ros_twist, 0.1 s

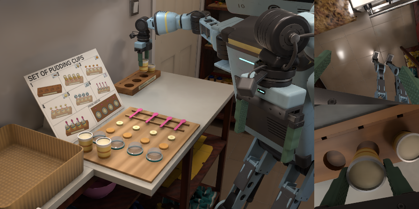R 125 -816 975, -2 0 -100, -86 -51 2, 54. L 507 362 1224, 0 0 -100, 0 -100 0, 110. Base. Camera 970 736 1560, -47 -77 -43, -86 51 2

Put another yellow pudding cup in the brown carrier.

right_twist: {linear: {x: -0.006, y: -0.010, z: -0.003}, angular: {x: 0.02, y: -0.01, z: 0.00}}
right_gripper: {position: 0.048}
left_twist: {linear: {x: 0.000, y: 0.000, z: 0.000}, angular: {x: 0.00, y: 0.00, z: 0.00}}
left_gripper: {position: 0.110}
cmd_vel: {linear: {x: 0.000, y: 0.000}, angular: {z: 0.00}}
